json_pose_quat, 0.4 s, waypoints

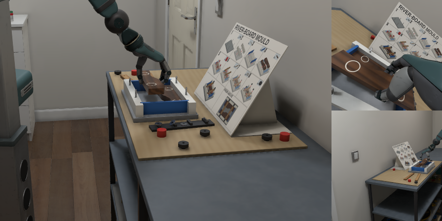R 238 -471 976, 12 2 -99, 15 -99 0, 50, tips 15 12 124, 21 75 126, 4 80 125. Base. Camera -1266 -566 1405, 94 3 -34, 4 -100 2
{"arm": {"position": [0.238, -0.471, 0.976], "rotation": [0.004, -0.995, -0.076, -0.063], "gripper": 0.050, "thumb": [0.015, 0.012, 0.124], "index": [0.021, 0.075, 0.126], "middle": [0.004, 0.080, 0.125]}, "base": [0.000, 0.000, 0.000]}

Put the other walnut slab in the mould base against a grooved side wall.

{"arm": {"position": [0.239, -0.471, 0.966], "rotation": [0.000, -0.995, -0.080, -0.063], "gripper": 0.036, "thumb": [0.016, 0.026, 0.123], "index": [0.020, 0.065, 0.124], "middle": [0.004, 0.076, 0.125]}}
